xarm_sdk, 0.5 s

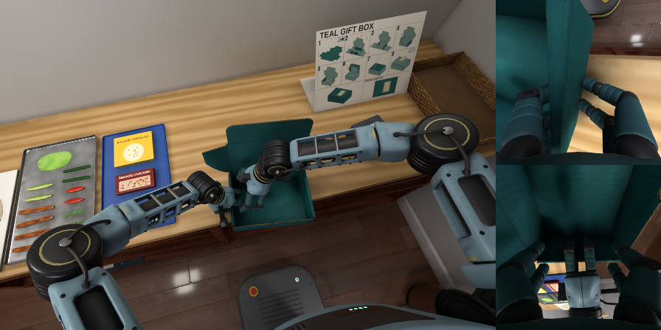R 444 67 978, 1 35 -94, -99 12 3, 89, tips 18 -53 131, 19 52 131, -19 53 131, -19 -53 131. L 445 122 889, 0 -27 -96, 1 96 -27, 5, tips 19 10 125, 19 -11 127, -19 -15 128, -19 5 129. Base. Camera 215 104 1681, 41 -8 -91, -23 -97 -2
right.set_servo_cartesian([444.3, 67.1, 978.1, 178.3, 20.7, -97.3])
right.set_gripper_position(681)
right.move_thumb(18.5, -53.2, 131.0)
right.move_index(18.6, 52.4, 131.3)
right.move_middle(-18.6, 52.8, 131.1)
right.move_ring(-18.6, -52.9, 131.0)
left.set_servo_cartesian([445.3, 121.6, 888.8, -164.4, 0.0, 179.2])
left.set_gripper_position(36)
left.move_thumb(18.6, 9.9, 125.2)
left.move_index(18.6, -11.1, 126.6)
left.move_middle(-18.6, -15.2, 127.9)
left.move_ring(-18.6, 5.3, 129.0)
base.move(0.0, 0.0, 0.0)

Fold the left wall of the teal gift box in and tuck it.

right.set_servo_cartesian([445.6, 99.2, 956.6, 179.9, 22.2, -90.8])
right.set_gripper_position(683)
right.move_thumb(18.5, -53.6, 130.9)
right.move_index(18.6, 52.8, 131.2)
right.move_middle(-18.6, 52.9, 131.2)
right.move_ring(-18.6, -52.6, 131.0)
left.set_servo_cartesian([445.2, 122.4, 886.8, -164.1, 0.1, 179.2])
left.set_gripper_position(0)
left.move_thumb(18.7, 7.3, 124.6)
left.move_index(18.6, 2.5, 120.1)
left.move_middle(-18.6, 6.2, 116.5)
left.move_ring(-18.6, -20.7, 112.0)
base.move(0.0, 0.1, 0.0)
